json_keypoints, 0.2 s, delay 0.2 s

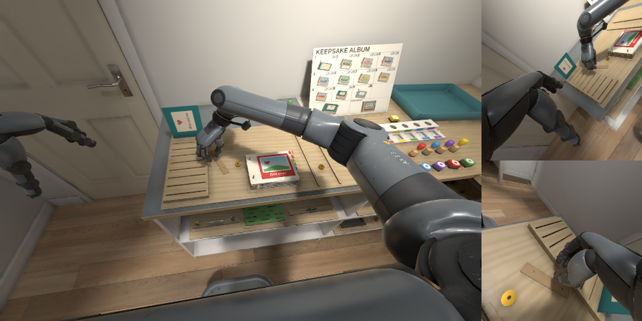R 557 34 63, 0 -1 -100, -38 93 -1, 14, tips 16 32 123, 25 62 125, 6 62 124, -13 40 66. L 372 294 307, 0 1 -100, -94 34 0, 96, tips 17 13 122, 29 -106 123, 6 -107 125, -18 -107 121. Base. Head -8 52. Camera 124 -11 574, 61 -9 -79, -14 -99 0
{"right": {"points": [557.7, 35.4, 182.8, 563.7, 18.3, 63.0, 550.8, 49.9, 62.7], "thumb": [16.3, 31.8, 123.2], "index": [24.9, 62.3, 124.6], "middle": [5.6, 62.5, 124.2], "ring": [-13.1, 40.1, 66.5]}, "left": {"points": [372.2, 293.3, 427.0, 317.7, 314.0, 307.1, 426.6, 274.1, 306.9], "thumb": [16.9, 12.7, 121.9], "index": [29.1, -106.0, 123.5], "middle": [5.6, -107.0, 124.6], "ring": [-18.0, -107.0, 121.0]}, "base": [0.0, 0.0, 0.000], "head": [-0.139, 0.906]}

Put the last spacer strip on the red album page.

{"right": {"points": [560.8, 27.9, 175.6, 567.5, 9.2, 55.7, 553.4, 43.9, 55.4], "thumb": [16.3, 29.8, 123.1], "index": [24.9, 64.3, 124.6], "middle": [5.6, 63.5, 124.2], "ring": [-13.2, 40.1, 66.6]}, "left": {"points": [372.4, 293.5, 427.2, 317.9, 314.1, 307.3, 426.8, 274.2, 307.1], "thumb": [16.8, 12.6, 122.0], "middle": [5.6, -106.9, 124.6]}}
